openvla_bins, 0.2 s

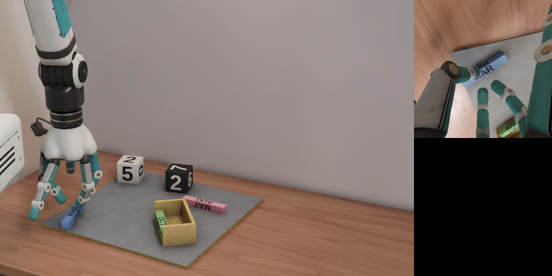R -261 115 1337, 0 94 34, 99 3 -10, 25, tips 0 -21 147, 111 -36 131, 12 17 147, -12 16 147, -112 -37 129. Base. Camera 618, 1 -94 -34

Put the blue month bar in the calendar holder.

127 128 128 128 128 128 41 128 128 128 128 128 128 128 128 128 128 128 128 128 128 128 128 128 128
